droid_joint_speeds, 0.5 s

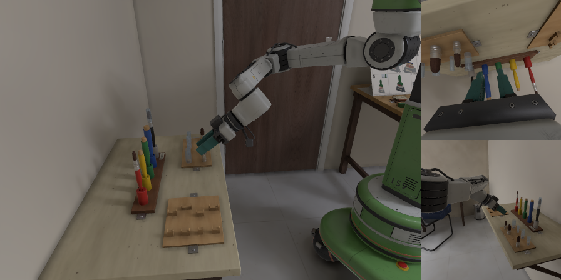R joints 80 80 -99 116 -151 66 -105, 844 -226 102, 70 -33 -63, 43 90 0, 30. Torso joints 388. Camera 1158 489 526, -39 -80 -46, -89 46 -4

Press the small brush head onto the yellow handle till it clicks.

[0.35, -0.08, -0.22, 0.12, -0.19, -0.15, 0.02, 0.68, -0.001]
